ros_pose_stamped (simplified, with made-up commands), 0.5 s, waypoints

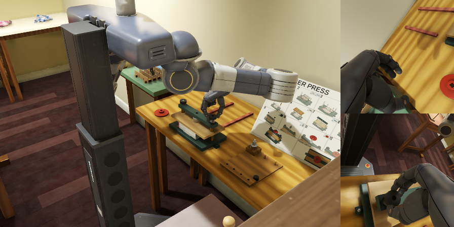R 359 -59 148, -1 0 -100, -77 63 1, 24, tips 16 25 124, 23 66 125, 6 63 125, -10 43 56, -22 42 51. L 370 373 203, 0 -1 -100, -91 42 0, 44, tips 15 -17 124, 24 -76 125, 6 -77 125, -10 -41 66, -21 -39 59. Base. Camera -395 -868 807, 48 72 -51, 82 -57 -3
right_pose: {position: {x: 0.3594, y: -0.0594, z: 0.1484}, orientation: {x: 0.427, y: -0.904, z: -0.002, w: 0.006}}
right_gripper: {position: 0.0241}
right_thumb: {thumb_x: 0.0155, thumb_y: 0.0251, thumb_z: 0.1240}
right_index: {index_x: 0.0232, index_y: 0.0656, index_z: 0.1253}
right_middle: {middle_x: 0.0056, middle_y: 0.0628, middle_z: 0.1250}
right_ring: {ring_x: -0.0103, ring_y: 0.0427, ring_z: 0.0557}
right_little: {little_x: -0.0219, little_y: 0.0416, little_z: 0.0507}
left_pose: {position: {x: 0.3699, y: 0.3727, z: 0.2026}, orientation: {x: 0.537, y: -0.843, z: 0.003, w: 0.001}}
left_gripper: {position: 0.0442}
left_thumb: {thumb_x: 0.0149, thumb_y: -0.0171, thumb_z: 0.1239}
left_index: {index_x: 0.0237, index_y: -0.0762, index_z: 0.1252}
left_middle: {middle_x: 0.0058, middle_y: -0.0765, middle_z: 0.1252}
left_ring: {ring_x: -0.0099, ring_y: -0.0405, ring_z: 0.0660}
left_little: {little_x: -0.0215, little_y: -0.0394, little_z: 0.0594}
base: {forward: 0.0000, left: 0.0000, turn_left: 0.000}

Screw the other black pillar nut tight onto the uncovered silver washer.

right_pose: {position: {x: 0.3596, y: -0.0595, z: 0.1452}, orientation: {x: 0.424, y: -0.905, z: -0.001, w: -0.001}}
right_gripper: {position: 0.0097}
right_thumb: {thumb_x: 0.0164, thumb_y: 0.0381, thumb_z: 0.1210}
right_index: {index_x: 0.0225, index_y: 0.0602, index_z: 0.1239}
right_middle: {middle_x: 0.0058, middle_y: 0.0557, middle_z: 0.1221}
right_ring: {ring_x: -0.0101, ring_y: 0.0422, ring_z: 0.0559}
right_little: {little_x: -0.0212, little_y: 0.0407, little_z: 0.0513}
left_pose: {position: {x: 0.3701, y: 0.3732, z: 0.2023}, orientation: {x: 0.537, y: -0.843, z: 0.003, w: 0.000}}
left_gripper: {position: 0.0446}
left_thumb: {thumb_x: 0.0148, thumb_y: -0.0174, thumb_z: 0.1239}
left_index: {index_x: 0.0236, index_y: -0.0762, index_z: 0.1251}
left_middle: {middle_x: 0.0058, middle_y: -0.0766, middle_z: 0.1251}
left_ring: {ring_x: -0.0099, ring_y: -0.0407, ring_z: 0.0656}
left_little: {little_x: -0.0210, little_y: -0.0392, little_z: 0.0594}
base: {forward: -0.0003, left: 0.0002, turn_left: 0.000}
